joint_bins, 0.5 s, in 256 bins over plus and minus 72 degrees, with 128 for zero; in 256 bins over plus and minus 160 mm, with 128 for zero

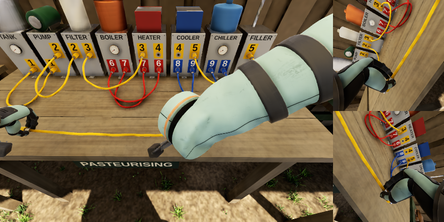R joints 147 44 -113 127 102 -92 129, 484 -73 74, 8 -34 -94, 100 7 6, 7, tips 13 28 104, 18 45 106, 3 50 105. L joints 92 114 -73 136 80 -74 69, 487 386 72, 8 34 -94, -99 9 -5, 8, tips 13 -31 103, 18 -51 104, 3 -54 105. Torso joints 111. Base. Head 0 27. Camera 251 2 389, 70 0 -72, 0 -100 0

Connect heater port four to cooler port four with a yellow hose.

116 165 150 133 110 155 48 0 129 133 126 128 124 127 129 126 127 139 123 139 117 166 148 55 0 129 123 126 128 132 127 128 130 127 128 128 128 128 128 128
